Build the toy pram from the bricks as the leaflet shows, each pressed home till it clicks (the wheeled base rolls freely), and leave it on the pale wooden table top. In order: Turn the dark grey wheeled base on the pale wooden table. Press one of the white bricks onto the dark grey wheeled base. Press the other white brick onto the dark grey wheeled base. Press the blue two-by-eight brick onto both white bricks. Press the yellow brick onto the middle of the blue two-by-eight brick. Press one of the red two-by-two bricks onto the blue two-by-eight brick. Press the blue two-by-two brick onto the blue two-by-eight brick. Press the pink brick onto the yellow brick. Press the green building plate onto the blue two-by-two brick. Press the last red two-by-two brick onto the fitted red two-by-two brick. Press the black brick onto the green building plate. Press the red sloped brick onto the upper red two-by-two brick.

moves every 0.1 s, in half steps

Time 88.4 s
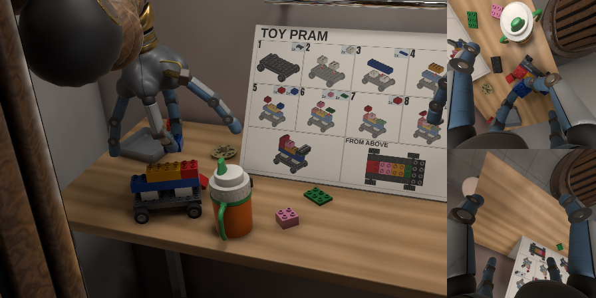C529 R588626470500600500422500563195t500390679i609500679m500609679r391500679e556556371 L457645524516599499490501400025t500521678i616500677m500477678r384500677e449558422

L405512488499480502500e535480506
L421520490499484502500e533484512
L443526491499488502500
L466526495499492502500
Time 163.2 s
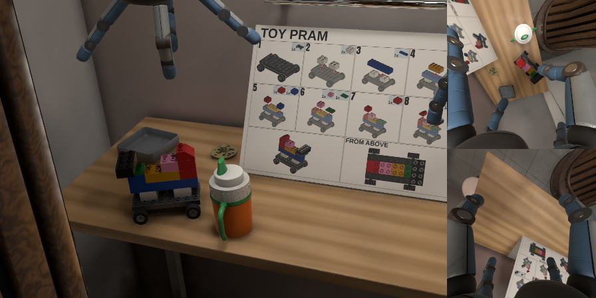C529 R588626470500600500422500563195t500390679i609500679m500609679r391500679e556556371 L464604522500600500502500400100t500560679i644500660m500440679r354500658e473537418

hold
hold
hold
hold
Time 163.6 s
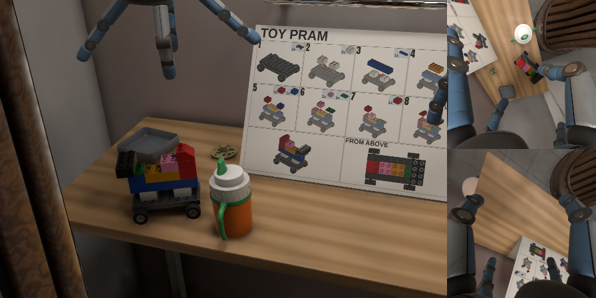C529 R588626470500600500422500563195t500390679i609500679m500609679r391500679e556556371 L465604522500600500502500400100t500560679i644500660m500440679r354500658e473537418

hold
hold
hold
hold
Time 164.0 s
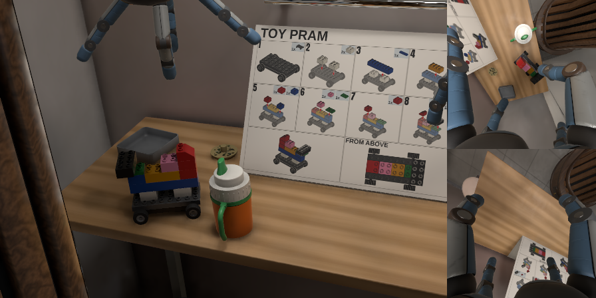C529 R588626470500600500422500563195t500390679i609500679m500609679r391500679e556556371 L465604522500600500502500400100t500560679i644500660m500440679r354500658e473537418

hold
hold
hold
hold
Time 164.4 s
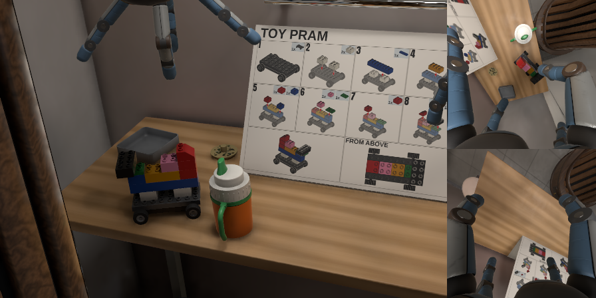C529 R588626470500600500422500563195t500390679i609500679m500609679r391500679e556556371 L465604522500600500502500400100t500560679i644500660m500440679r354500658e473537418

done
